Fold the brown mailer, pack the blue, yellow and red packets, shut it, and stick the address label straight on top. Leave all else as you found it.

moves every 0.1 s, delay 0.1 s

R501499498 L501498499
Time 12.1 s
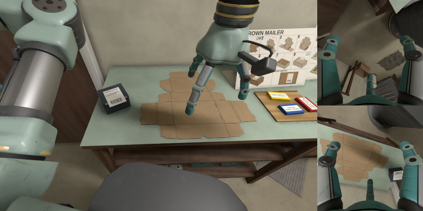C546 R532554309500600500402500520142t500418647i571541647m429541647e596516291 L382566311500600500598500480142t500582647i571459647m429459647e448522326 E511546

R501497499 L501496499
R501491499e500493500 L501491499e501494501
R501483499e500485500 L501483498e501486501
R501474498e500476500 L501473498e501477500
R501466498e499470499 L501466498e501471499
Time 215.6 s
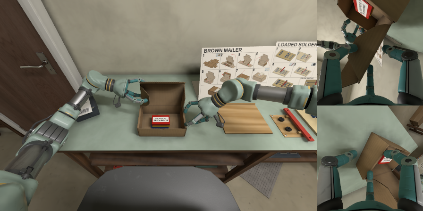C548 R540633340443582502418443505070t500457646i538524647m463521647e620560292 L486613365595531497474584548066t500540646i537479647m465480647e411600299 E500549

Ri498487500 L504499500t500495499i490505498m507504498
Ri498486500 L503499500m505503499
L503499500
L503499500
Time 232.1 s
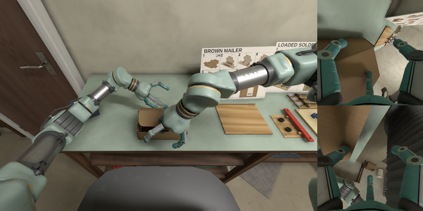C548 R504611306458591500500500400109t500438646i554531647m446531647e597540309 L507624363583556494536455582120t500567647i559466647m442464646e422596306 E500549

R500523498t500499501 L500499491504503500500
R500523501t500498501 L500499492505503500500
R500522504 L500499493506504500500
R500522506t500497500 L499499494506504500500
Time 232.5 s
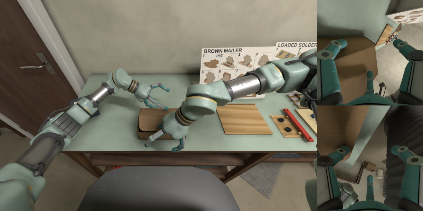C548 R504618306458591500500500400108t500439647i554531647m446531647e596546310 L507624361583556494538453579119t500567647i559466647m441466647e421597304 E500549

R500522507 L499499494505504499500
R500520507t500497499 L499499494505504499500
R500514505t500496499
R500508503
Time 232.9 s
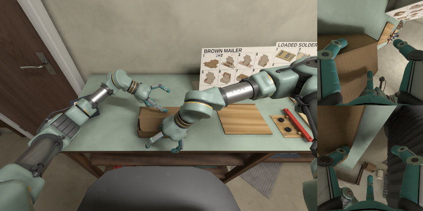C548 R504625308458591500500500400108t500439647i554531647m446531647e596551310 L507624359583556494541448575119t500567647i559467647m441466647e419597304 E500549

Rt500495499 Li498497500
L501499498500500500500i498497500
Rt500494499 Li497497500
Rt500493499 Li497496499
R499499500
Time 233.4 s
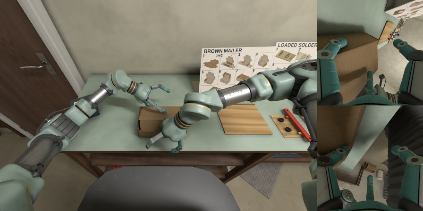C548 R504627309458591500500500400108t500439647i554531647m446531647e596553310 L507624359583556494542446573120t500567647i560467646m441466647e419598304 E500549

R499495500t500493499 L501499500498499500500
R499490500t500493499e499491501 L501498502496498500500i496496500e504500502
R499487501t500492499 L501498503495497500500
R499486503 L500498503495497500500
R499489505
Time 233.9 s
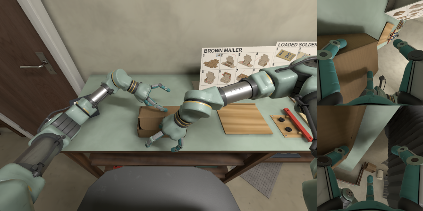C548 R504624309458591500499500400110t500436646i554531647m446531647e596550310 L507624360583556494541448575120t500567647i559466646m441466647e420597304 E500549

R499492508t500495500
R499495508 Li497497501
R499497506t500496500
R499498504 Li496497501
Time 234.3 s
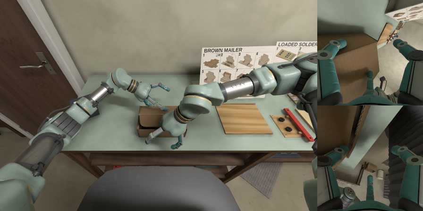C548 R504622311458591500499500400110t500436647i554531647m446531647e596548310 L507623360583556493540450576120t500567647i559466646m441467647e420597305 E500549

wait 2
Rt500496499
Li496498500m501499499
hold
R499500499t500496500 L501499498500500500500
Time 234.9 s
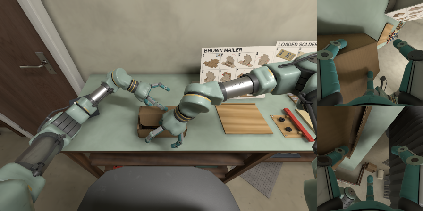C548 R504622312458591500499500400110t500437646i554531647m446531647e596548310 L507623360583556493540450577119t500567647i559465646m441467646e420596305 E500549

R500506498 L500499495504502500500
R500512497 L499500493509506500500i496499501
R500514495 L498501490514509499500m501498500
R500512493 L498502489516511499500
R503505490t500496499 L498502489515510499500
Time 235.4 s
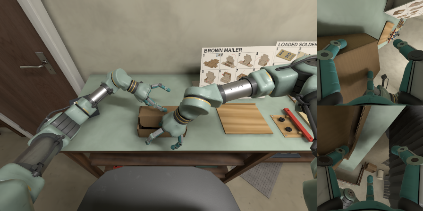C548 R504625311458591500500500400109t500437647i554531647m446531647e596550310 L507623359583556494543444570119t500567647i559465647m442468646e419597304 E500549

R506498487 L498503491513509499500m500495500
R509491485 L497503493510507500500i497500500m499493500
R511488483 L498502494509506500500m499493500
R511488482t500502500e511492494 L498502494509506500500i499501500m500493500
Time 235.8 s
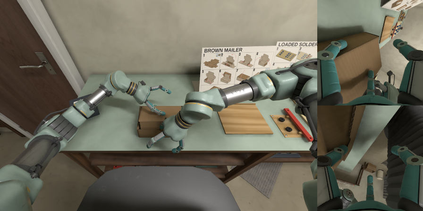C548 R506626308458591500500500400111t500434646i554531647m446531647e597551309 L506624357583556494549434557117t500567647i557465647m442469646e417598302 E500549

R510489484t500503500e509490495 L497502494511507499500i501501500m500493500
R507493488e506495496 L496504492514509499500i503501500m500493500
R503495493t500502500e504496498 L495504491517511499500e496505494
L494506490519512499500
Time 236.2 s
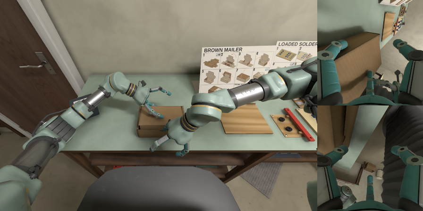C548 R509622303458591500500500400110t500436646i554531647m446531647e600548308 L505625355583556494552428546119t500567647i557466647m441465647e415598302 E500549

L494505490518512499500
L495505492514509499500m501498500
hold
Lm502498499
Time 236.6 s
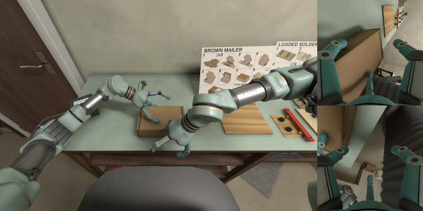C548 R509622303458591500500500400109t500437646i554531647m446531647e601548308 L504627352583556494555421526120t500567647i558466647m441464647e413600299 E500549

hold
L500500499
hold
hold
R511488502507486501500t500505500i495497500m504498500 L495484504t500496500i497502500m506501500
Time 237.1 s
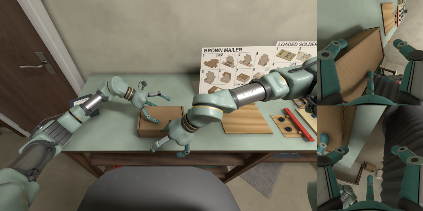C548 R509622303458591500500500400109t500437646i554531647m446531647e601548308 L504627352583556494556420522119t500567647i558466647m441467646e413601299 E500549

R523477507515473501500t500509500i492495500m508496500 L491470507t500491500i493504500m510504501
R531470515520462502500t500511500i489494500m510494500 L488460509t500489500i491506500m511507501
R533470523522458502500t500509500i489494500m510494500 L487460507t500492500i491506500m511507500
R530475535522458502500i489494500m510494500e527470476 L487468504t500495500i491506500m510506500
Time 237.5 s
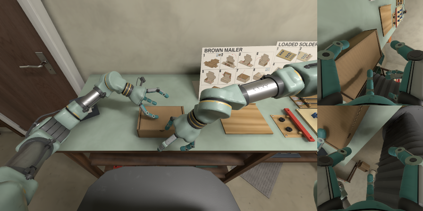C548 R514618305457590501521511403093t500445646i547527646m453528647e606542303 L502621354583556494556420522103t500559647i552470647m449470647e412597300 E500549

R527480545522459502500t500504500i490494500m510494500 L486477501t500496500i490506500m510506500
R525485554521460502500t500505500i490494500m510494500 L486485499t500495500i490505500m510506500
R524488558521461502500t500511500i490494500m510494500 L485489497t500493500i490506500m510506500
R524489560521461502500t500512500i490494500m511494500 L486490496t500492500i489506500m511506500
